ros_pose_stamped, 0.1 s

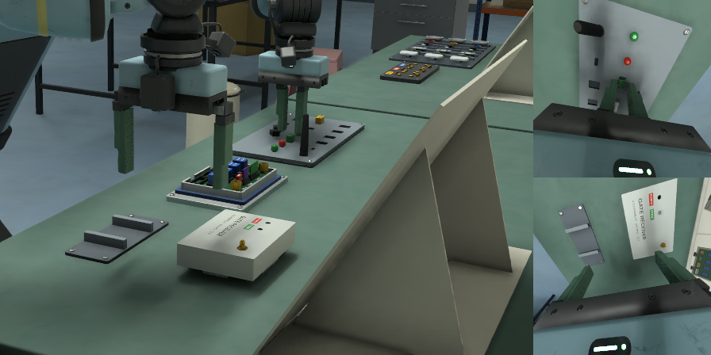R 610 -268 114, 1 0 -100, 100 5 1, 109. L 520 278 39, 1 0 -100, -100 -6 -1, 20. Base. Camera 1104 -1095 412, -39 87 -30, 90 43 5
right_pose: {position: {x: 0.6100, y: -0.2678, z: 0.1142}, orientation: {x: 0.689, y: 0.725, z: 0.004, w: 0.003}}
right_gripper: {position: 0.1094}
left_pose: {position: {x: 0.5199, y: 0.2781, z: 0.0388}, orientation: {x: -0.728, y: 0.686, z: -0.002, w: 0.004}}
left_gripper: {position: 0.0198}
base: {forward: 0.0000, left: 0.0000, turn_left: 0.000}

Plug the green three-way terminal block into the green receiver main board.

right_pose: {position: {x: 0.6102, y: -0.2677, z: 0.1142}, orientation: {x: 0.689, y: 0.725, z: 0.004, w: 0.003}}
left_pose: {position: {x: 0.5209, y: 0.2784, z: 0.0368}, orientation: {x: -0.725, y: 0.689, z: -0.002, w: 0.004}}
base: {forward: -0.0002, left: 0.0002, turn_left: 0.000}
